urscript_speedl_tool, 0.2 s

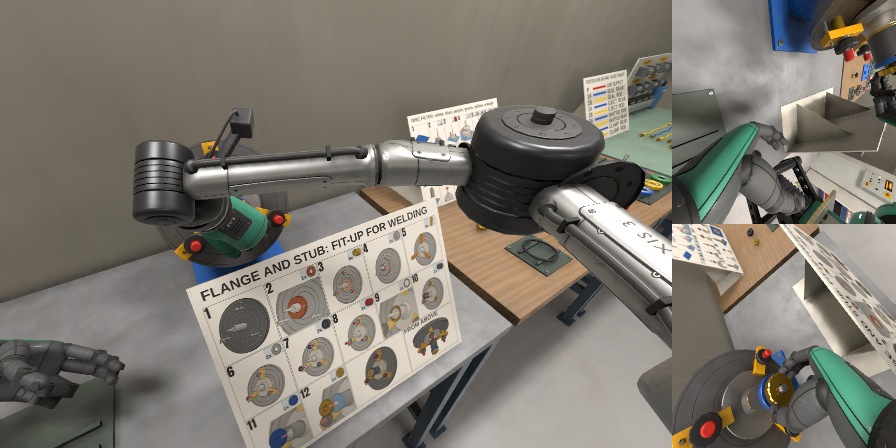R -167 291 396, -46 43 78, 69 72 1, 42, tips 14 20 124, 24 78 125, 6 77 125, -10 40 63, -21 39 57. L -323 380 168, 94 -7 -32, -23 -83 -50, 75, tips 15 -2 124, 23 -92 126, 6 -91 125, -10 -40 66, -22 -39 60. Base. Head -10 36. Camera 543, 0 62 78, 100 -1 0

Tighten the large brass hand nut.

speedl(in_tool([0.005, 0.006, 0.001, 0.01, 0.01, 1.92]), a=5) # right
rq_move(183) # right
set_thumb([0.002, 0.018, -0.006]) # right
set_index([0.000, -0.020, -0.005]) # right
set_middle([0.003, -0.019, -0.004]) # right
set_ring([0.000, 0.000, -0.009]) # right
set_little([0.003, 0.005, -0.012]) # right
speedl(in_tool([0.000, 0.000, 0.000, 0.00, 0.00, 0.00]), a=5) # left
rq_move(56) # left
set_thumb([0.000, 0.000, 0.000]) # left
set_index([0.000, 0.000, 0.000]) # left
set_middle([0.000, 0.000, 0.000]) # left
set_ring([0.000, 0.000, 0.000]) # left
set_little([0.000, 0.000, 0.000]) # left
set_base([0.000, 0.000, 0.00])
set_head([0.00, 0.00])
